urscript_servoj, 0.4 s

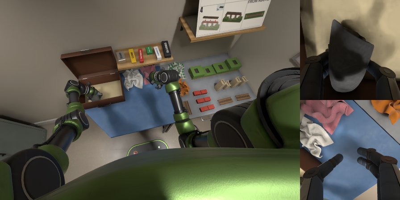R joints -3 -3 113 27 -68 135, 529 -152 193, 21 0 -98, -69 -70 -15, 29, tips 0 -24 146, 12 23 147, -12 23 146. L joints 17 31 40 39 -82 62, 615 306 26, 8 1 -100, 0 -100 -1, 26, tips 0 22 146, 12 -21 147, -12 -20 146. Torso joints 756. Base. Camera 92 -14 939, 40 -10 -91, -24 -97 0
servoj([-0.0552, -0.0602, 1.9751, 0.4653, -1.1849, 2.3483]) # right
rq_move(195) # right
set_thumb([0.000, -0.024, 0.146]) # right
set_index([0.012, 0.023, 0.147]) # right
set_middle([-0.012, 0.023, 0.146]) # right
servoj([0.2904, 0.5393, 0.7045, 0.6883, -1.4387, 1.0807]) # left
rq_move(203) # left
set_thumb([0.000, 0.022, 0.146]) # left
set_index([0.012, -0.021, 0.147]) # left
set_middle([-0.012, -0.020, 0.146]) # left
set_torso([0.756])
set_base([0.000, 0.000, 0.0000])

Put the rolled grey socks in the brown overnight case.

set_middle([-0.012, 0.023, 0.147]) # right
servoj([0.3009, 0.5478, 0.6876, 0.6881, -1.4389, 1.0665]) # left
set_thumb([0.000, 0.021, 0.145]) # left
set_index([0.012, -0.020, 0.147]) # left
set_middle([-0.012, -0.021, 0.146]) # left
